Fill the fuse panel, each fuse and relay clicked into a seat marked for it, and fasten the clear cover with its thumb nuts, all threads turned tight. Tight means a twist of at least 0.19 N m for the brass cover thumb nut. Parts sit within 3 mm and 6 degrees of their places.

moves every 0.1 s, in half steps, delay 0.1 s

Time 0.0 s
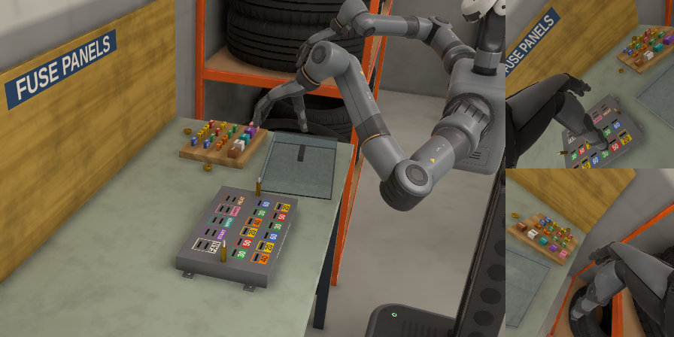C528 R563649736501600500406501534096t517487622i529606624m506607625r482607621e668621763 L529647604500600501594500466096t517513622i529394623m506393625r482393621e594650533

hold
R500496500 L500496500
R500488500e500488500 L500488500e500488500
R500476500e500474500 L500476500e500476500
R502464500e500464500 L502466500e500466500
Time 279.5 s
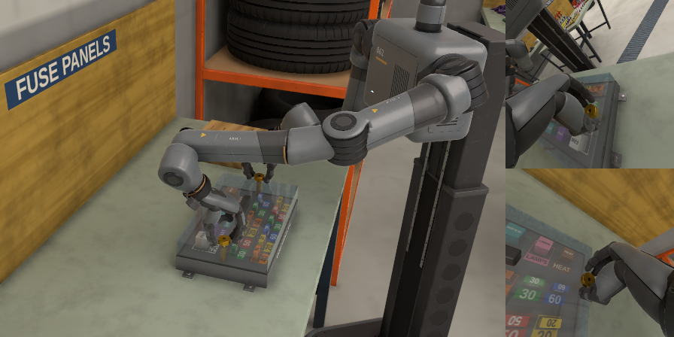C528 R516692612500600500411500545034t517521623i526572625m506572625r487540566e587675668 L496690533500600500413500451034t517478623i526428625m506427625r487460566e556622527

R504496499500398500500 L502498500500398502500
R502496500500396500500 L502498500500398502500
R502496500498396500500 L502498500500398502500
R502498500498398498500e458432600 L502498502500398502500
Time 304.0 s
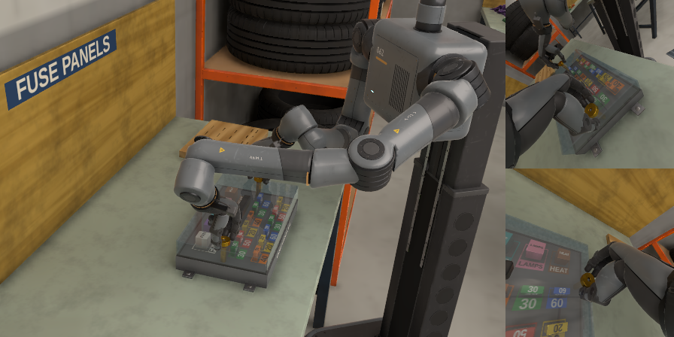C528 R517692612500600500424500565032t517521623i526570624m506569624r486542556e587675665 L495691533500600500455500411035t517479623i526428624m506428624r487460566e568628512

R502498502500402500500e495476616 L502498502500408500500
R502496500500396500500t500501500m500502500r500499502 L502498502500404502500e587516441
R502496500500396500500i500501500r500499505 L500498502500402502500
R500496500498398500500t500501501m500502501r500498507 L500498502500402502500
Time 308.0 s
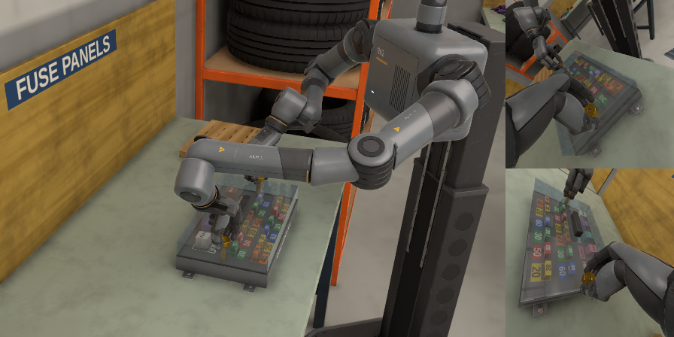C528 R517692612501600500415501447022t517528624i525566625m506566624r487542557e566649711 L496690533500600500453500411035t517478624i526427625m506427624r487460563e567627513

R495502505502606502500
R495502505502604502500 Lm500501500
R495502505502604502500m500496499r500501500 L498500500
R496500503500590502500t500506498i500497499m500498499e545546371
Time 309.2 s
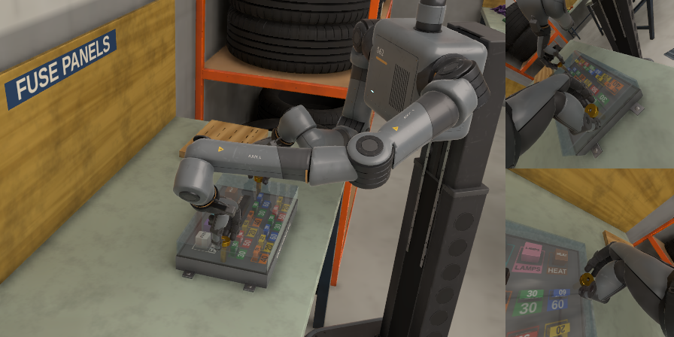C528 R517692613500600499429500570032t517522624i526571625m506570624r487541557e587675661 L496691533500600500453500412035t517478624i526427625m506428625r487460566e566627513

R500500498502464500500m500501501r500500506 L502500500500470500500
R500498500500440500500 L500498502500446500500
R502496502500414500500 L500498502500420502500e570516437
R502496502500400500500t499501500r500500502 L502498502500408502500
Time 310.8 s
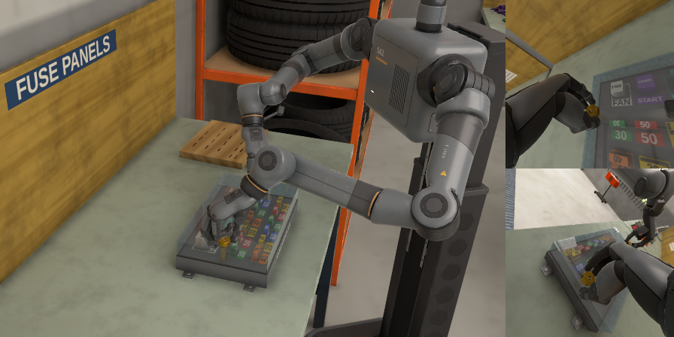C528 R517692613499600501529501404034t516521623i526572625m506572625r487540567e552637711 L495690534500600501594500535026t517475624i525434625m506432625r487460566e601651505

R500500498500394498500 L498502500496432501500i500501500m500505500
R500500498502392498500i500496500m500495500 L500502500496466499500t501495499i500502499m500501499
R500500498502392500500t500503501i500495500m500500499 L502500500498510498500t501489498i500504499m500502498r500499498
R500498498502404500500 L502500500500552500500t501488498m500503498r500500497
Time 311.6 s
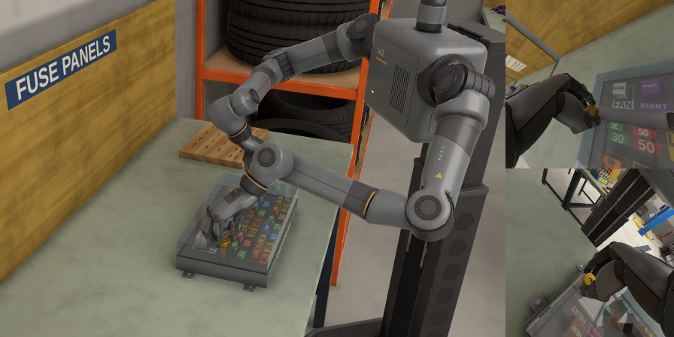C528 R517692613500600500600500508025t517526624i525565625m506569624r487540567e529634685 L495691535500600500596500529022t520473624i525436624m506435624r487460563e601651505

R502500498500578500500t501513497i500494499 L501500496502604500500t495488497r500500497
R502500498498592500500m500494499r500500497 L501500494502600500500
R500498500498594500500r500500497e554508568 L501498492502598500500t494488497r500499497
R498500498500592500500t501510498i500495499m500496499 L501498496502596500500
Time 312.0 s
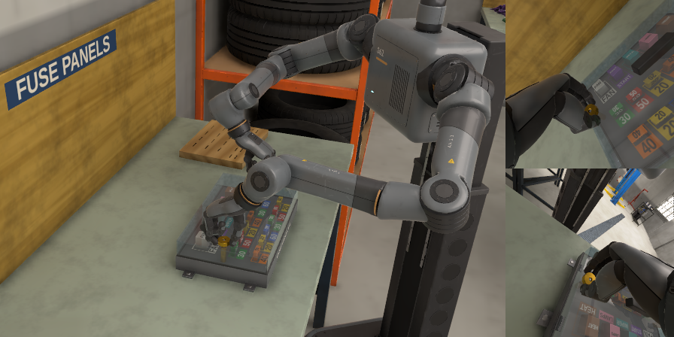C528 R517692613500600500590500457022t517527623i525565624m506567624r487540564e535634696 L496691534501600499588499453022t518473624i525434624m506436624r487460560e601637494

R498500498500596500500t502507499i500496499r500500497 L502500500502600498500t499489497i499511498m500504499r500499498
R498500500498602502500t502508498 L504498501502606498500
R498500500498606502500t503510497i499494498m500496498r500500497 L504498501504598497500t503492498i499513497r500499499
R498500500498606500500t504512497i499492498m500495498r500501497e572514543 L506498501502582498500
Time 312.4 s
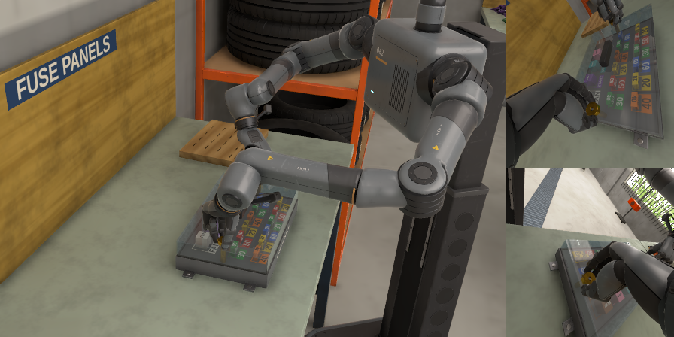C528 R517692612500600501538501408023t515527623i525566625m506567624r487540560e548634710 L495691533499600499533499406021t515471623i525431626m506437624r487459557e587631497

R502500500498606500500 L508498499500574498500
R500500500500606502500t504510498e585572498 L508500497500572498500t501492498i499510497m500502499
R504500499500606502500r500501499 L506500497500570498500t499497499i500504499m500501499
R504500497500606502500 L507500493500566498500t498500500i500499500m500499500
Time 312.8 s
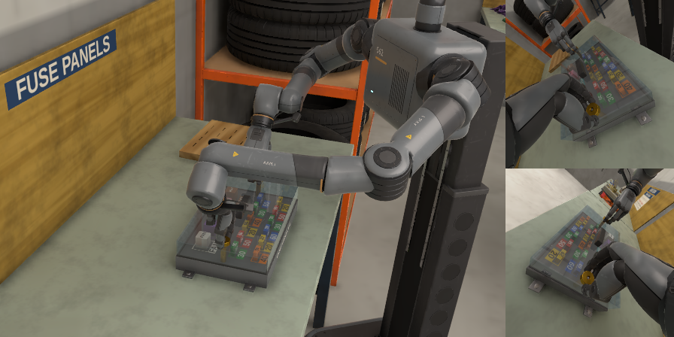C528 R516692613501600500460500408021t514528623i525567625m506565623r487541557e564642715 L495691534499600500476500403021t517472623i525432625m506437624r487458557e572628507

R504500497500608502500t505511497i499490497m500499500r500501499 L507498493500544498500t499500500i500498500m500499500
R502500498502606500500 Lt500501500i500498500m500499500
R501500496502594500500 Lt501502500i500497500m500499500
R501500496502580502500 Lt501505500i500495500m500495500r500501501
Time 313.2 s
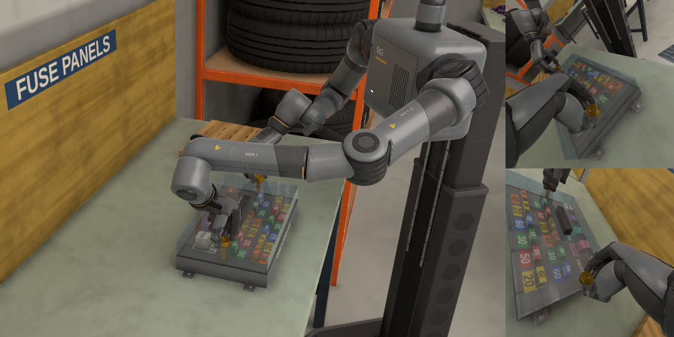C528 R516692613501600499407500465021t515527623i525567625m506563623r486542556e579662701 L496691534500600500447500415026t514474623i526431625m506434625r487458557e565626515

R501500496502570500500t507512497i499493498m500499499e505538420 L500500498500502500500t502505500i500497500m500494499r500501505
R499500496502568500500t505510498i499494499m500499500 Lt501503500m500494499
R499500496502570500500t502504500i500498500 Lt501501500i500501500m500497500r500501506
R499500494500566500500t501500500i500501500m500501500 Li500501499m500500501r500501505
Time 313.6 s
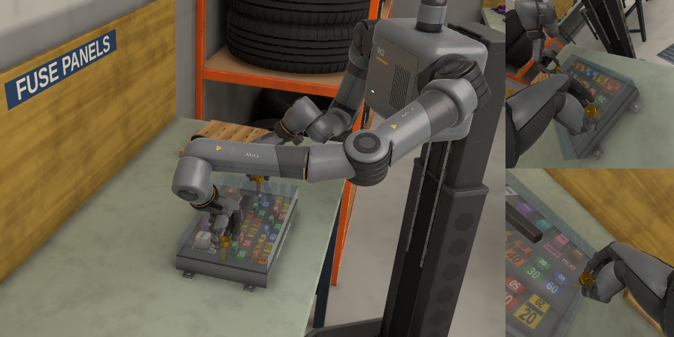C528 R517692613500600500402500520021t514526623i525566624m506563623r486542556e583671684 L496690533500600500447500415035t516479623i526427625m506428624r487459561e565626514

R499502492500542498500t502499500i500502500m500502500e507512436 Lr500501504
R499502494502516498500t501499500i500503500m500503500 Lm500501500r500500503
Rt501499500i500503500m500504501
R500500502502500500500t501498500i500504500m500504501
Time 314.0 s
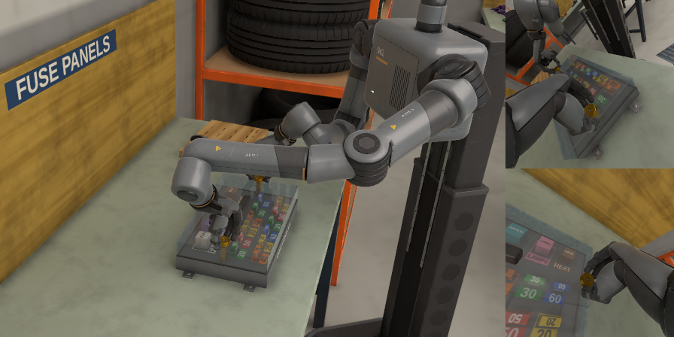C528 R517692612500600499414500550025t513524623i525567624m506564623r486542556e585674671 L496691533500600500447500415035t516479623i526428624m506427625r487460566e565626515

Rm500503500
Rt501499499
R500500498500490500500 L500500498500490500500
R500500498500472500500 L500500500498470500500
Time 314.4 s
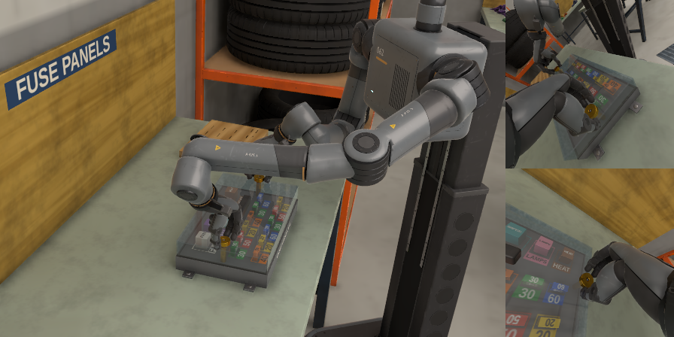C528 R517692613500600500414500551031t514522623i526571625m506568623r486542556e585674671 L496691533500600500447500416035t516479623i526428624m506428625r487460567e565626515

R502498502500450500500 L502500502498444500500
R502496502500428500500 L504498501500420500500e572520435
R502498502500414500500 L504498499500404502500
R500498500500408500500t501500501m500502501r500499504e483454602 L502500502500398502500
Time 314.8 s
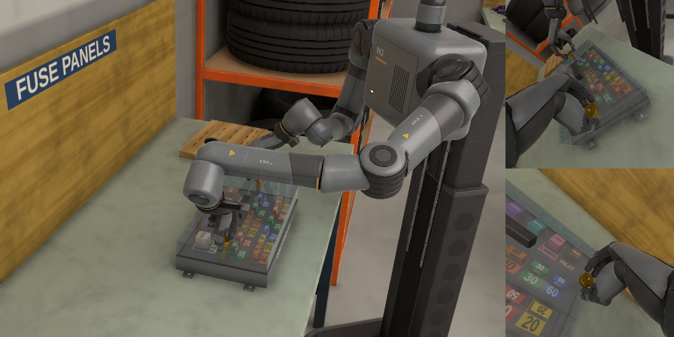C528 R516692613500600500401500517032t514521622i526571625m506568623r486542556e584672683 L496691534500600499484499401035t516479623i526428624m506428625r487460567e575629506

R500498500500406500500i500501500m500503501r500497506 L500500502500396502500
R500498500500408500500t502500501m500503501r500498508 L498502502500396502500
R500498500500408500500 L499502504500408502500e567520478
R500500500498408498500r500500504 L501500504501430504500
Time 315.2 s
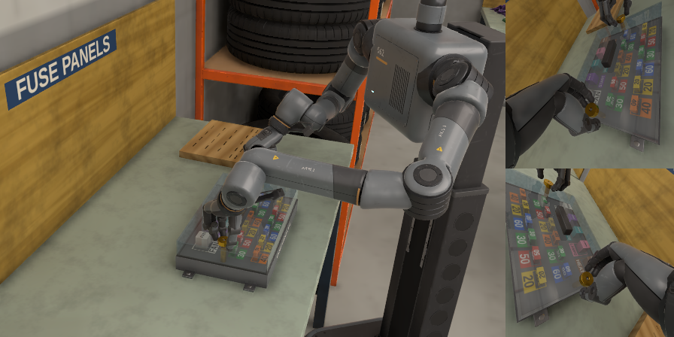C528 R517692613500600501414500449033t515521623i526572625m506571624r487540562e578660704 L496691534501600499558499419035t516479623i526428624m506428625r487460567e593632494

R500502500498408498500 L498502502501452504500
R498500498500408500500m500501500r500500502 L498508502
R496500499500416500500 L500510500500496500500
R496500501500434498500 L500506498
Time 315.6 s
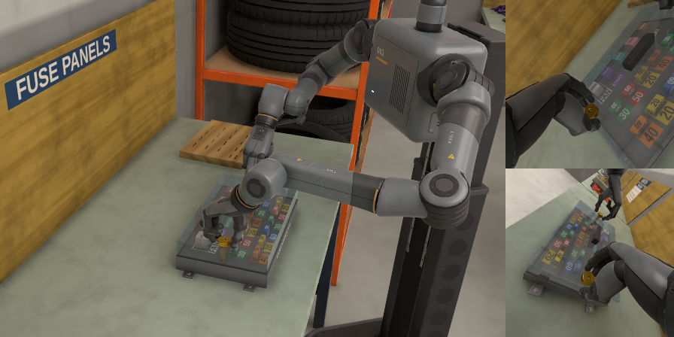C528 R517692612499600501467500406034t516521624i526572625m506571624r487540566e564643715 L496691535500600500584500445035t516479623i526428624m506428625r487460567e600636494

R498502500498458498500
R500506498500482498500
R500508500 Li500500501
hold
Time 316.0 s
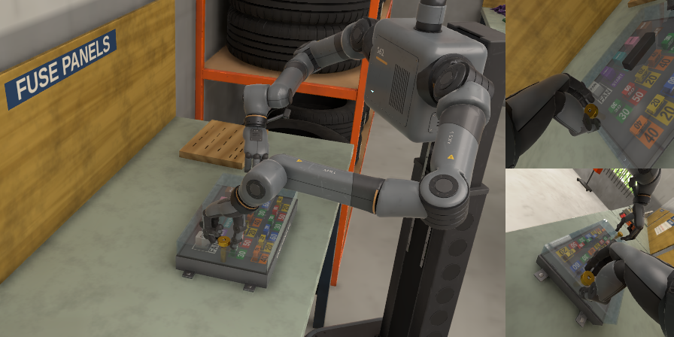C528 R516692612499600500501500400034t516521624i526572624m506572624r487540567e555636715 L496691534500600500584500445035t517479623i526428624m506428625r487460567e600636494

R500508502500500500500
hold
hold
R502504502502506498500t500504500i500497500m500496500 L500504500t500496500i500504500m500504500
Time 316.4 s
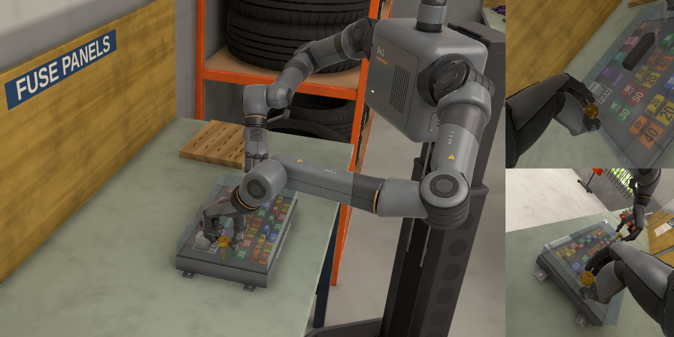C528 R516692612499600499501499400034t516521624i526571624m506572624r487540567e555636715 L496691534499600500584501445034t517479623i526428625m506428625r487460567e600636494

R502502502502512498500t501509499r500500499 L500502500500498498500t501492499i500506499m500504499r500500499
R502500500502512500500t502522494i499491498m500491497r500500497 L502500500t502480495i499512497m500509497r500500497
R500498500502512502500t504533488i499484496m500485494 L502498502t503471490i499516495m500514495
Rt503525491i499488497m500489496r500500497 L500496502t502479493i499511497m500509497r500500497
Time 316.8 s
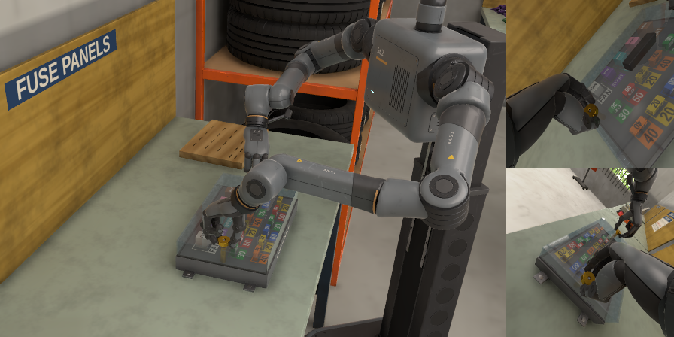C528 R517692612500600500495500400024t517527623i525568624m506568624r487540566e557636715 L496691534500600500584500446024t517473623i525433624m506432623r487460566e601636494

R500496498t502517495i499491498m500494498r500500497 Lt502487497i499508499m500505499r500500497
R500496498500502500500t501509498i500496499m500499500r500500497 Lt502493499i500504500m500502500r500500497
Rt502519494i499491498m500494498r500500497 Lt503482495i499510498m500507498r500500497
Rt504532486i499484495m500487495r500500497 Lt505468487i499517494m500514494r500500497
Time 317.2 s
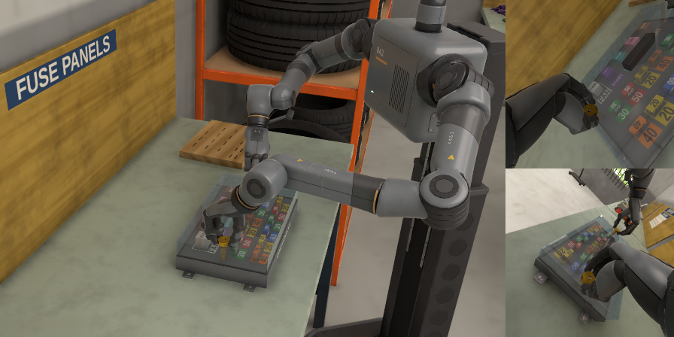C528 R517692612500600500492500400021t517529623i525567624m506566623r487540562e557637716 L496691534500600500584500446023t516472623i525434625m506433624r487460562e601636494

Rt506538482i498481494m500484493 Lt506462482i498520492m500517492
Rt506539481i498479493m500482493r500501498 Lt506460481i498522492m500519492r500499498
Rr500501498 Lr500499498
hold
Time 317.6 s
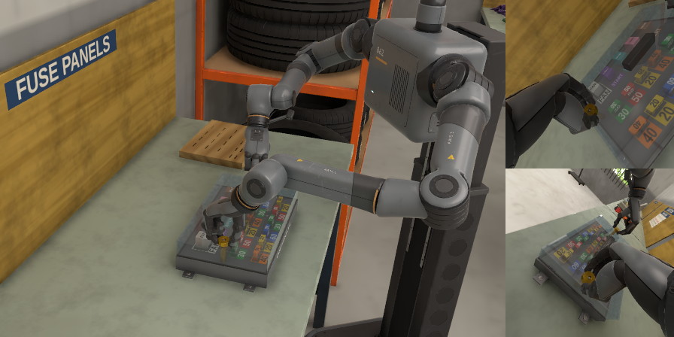C528 R517692612500600500492500400020t516530623i525567624m506565623r487540559e558637716 L496691535500600500584500446020t516471623i525435624m506434623r487459559e601636494

Rt506539481r500501499 Lr500499499
hold
R500498500500508500500 L500498500500508500500
R500498500500526500500 L500498500500526500500
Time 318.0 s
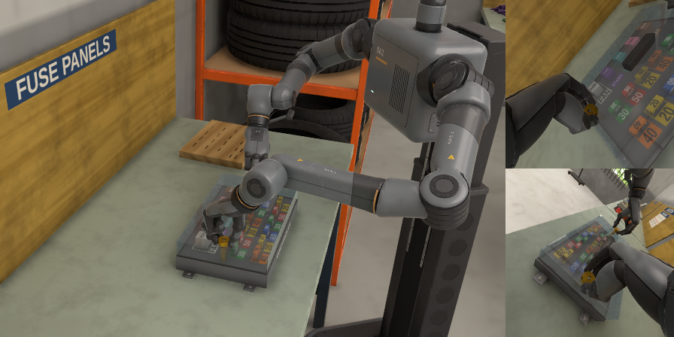C528 R517692612500600500491500400020t516529623i525566624m506565624r487542557e558637716 L496691535500600500584500445020t516471623i525435625m506435624r487458557e601636494

R500498500500538500500t506537483i498481493m500484493r500501499 L500498500500538500500
R498498500500542500500t506530488i499485495m500487495 L502498500500540500500
R498498500500542500500t509534485i499483494m500485493 L502498500500540500500
R498498500500542502500t510538482i498481493m500483492 L502498500500542498500
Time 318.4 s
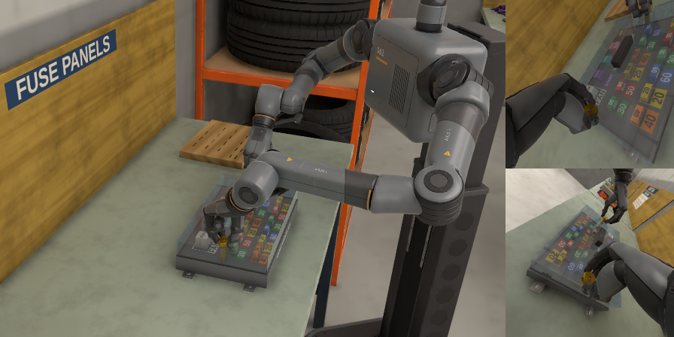C528 R517692612501600500464500407020t514529623i525566624m506565624r486543556e563641716 L496691534500600500566500425020t517471623i525435625m506435624r487458557e597634494

R496498501500542502500t510540481i498480493m500482492 L502498500500542498500
R496498503500542500500 L502498500500542500500
R496498503500532500500 L502498500500532500500
R496498503502516502500t511539481 L502498502500516498500
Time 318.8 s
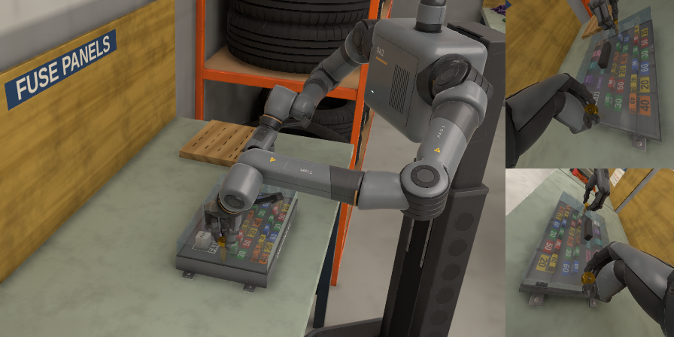C528 R517692612501600499438500422020t513529623i525566624m506565624r486543556e571649713 L496691534499600500540500408020t519471623i525435625m506435624r487458557e591633496

R496498503
Rt513540481
hold
hold
